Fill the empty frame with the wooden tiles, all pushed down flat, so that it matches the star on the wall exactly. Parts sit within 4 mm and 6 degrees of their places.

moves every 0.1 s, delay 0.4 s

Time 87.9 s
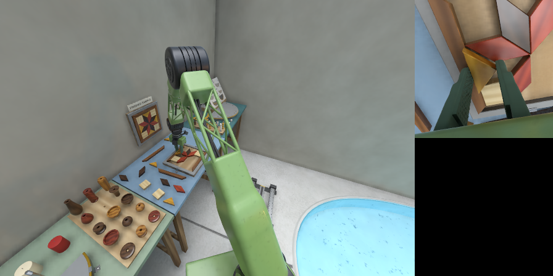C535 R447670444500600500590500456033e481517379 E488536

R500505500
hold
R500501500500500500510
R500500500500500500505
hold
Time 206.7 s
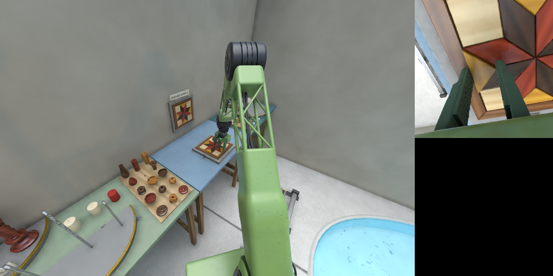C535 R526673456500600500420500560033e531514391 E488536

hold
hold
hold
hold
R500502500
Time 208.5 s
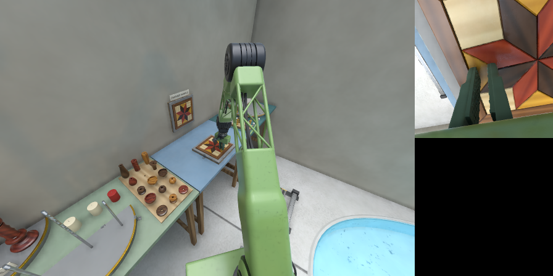C535 R526674456500600500420500561013e531514390 E488536

R517463487500500500540
R517465488499500500540
R515471489
R513477491
R508485494500500500500
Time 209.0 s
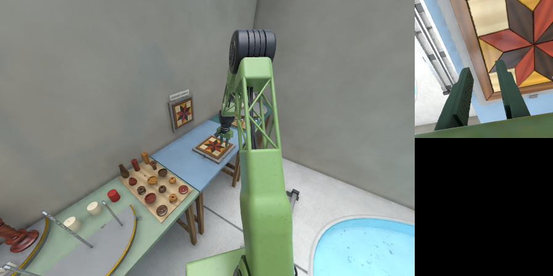C535 R531658452500600500420500561047e535503378 E488536

R505491496
hold
hold
hold
R500500500
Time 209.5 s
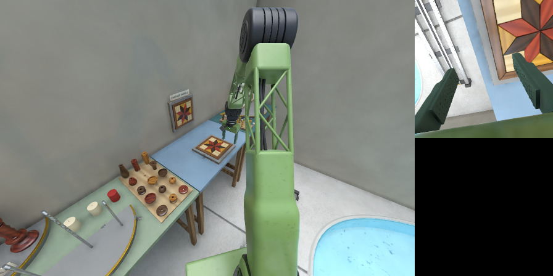C535 R538645447500600500420500561080e539496369 E488536

hold
hold
hold
hold
hold
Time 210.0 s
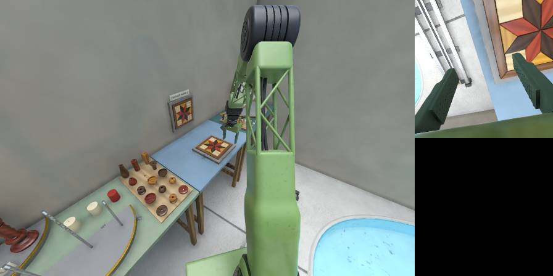C535 R538644447500600500420500561080e539496369 E488536

hold
hold
hold
hold
hold
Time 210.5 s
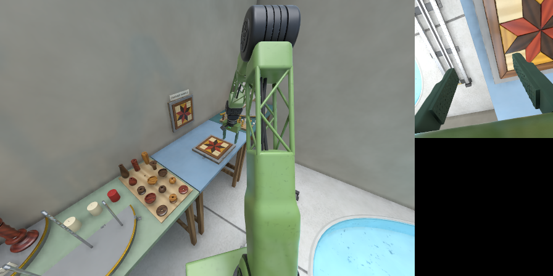C535 R538644447500600500420500561080e539496369 E488536

done
